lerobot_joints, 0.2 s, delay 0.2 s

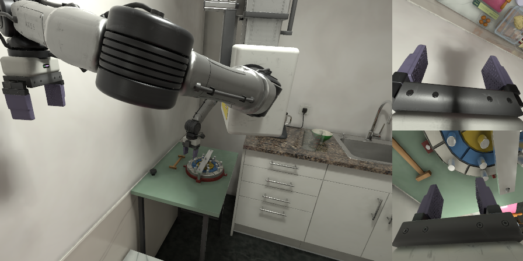R joints -2 74 -56 118 40 -50 -6, 220 -393 949, 3 5 -100, -86 51 0, 57. L joints 114 57 -101 95 103 -98 38, 525 358 1427, 0 0 -100, 0 100 0, 94. Torso joints 604. Base. Camera 183 814 1572, 1 -93 -36, -100 -3 6
{"right_j1.pos": -2.3, "right_j2.pos": 74.5, "right_j3.pos": -55.6, "right_j4.pos": 117.8, "right_j5.pos": 40.0, "right_j6.pos": -50.0, "right_j7.pos": -6.3, "right_grip.pos": 60, "left_j1.pos": 113.6, "left_j2.pos": 57.0, "left_j3.pos": -100.9, "left_j4.pos": 95.2, "left_j5.pos": 103.5, "left_j6.pos": -97.8, "left_j7.pos": 37.9, "left_grip.pos": 100, "t1.pos": 603.9, "forward.pos": 0.0, "left.pos": 0.0, "turn_left.pos": 0.0}

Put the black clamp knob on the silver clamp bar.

{"right_j1.pos": 7.8, "right_j2.pos": 61.0, "right_j3.pos": -50.5, "right_j4.pos": 106.0, "right_j5.pos": 46.4, "right_j6.pos": -57.7, "right_j7.pos": -1.2, "right_grip.pos": 61, "left_j1.pos": 113.6, "left_j2.pos": 57.0, "left_j3.pos": -100.9, "left_j4.pos": 95.2, "left_j5.pos": 103.5, "left_j6.pos": -97.8, "left_j7.pos": 37.9, "left_grip.pos": 100, "t1.pos": 604.0, "forward.pos": 0.0, "left.pos": 0.0, "turn_left.pos": 0.0}
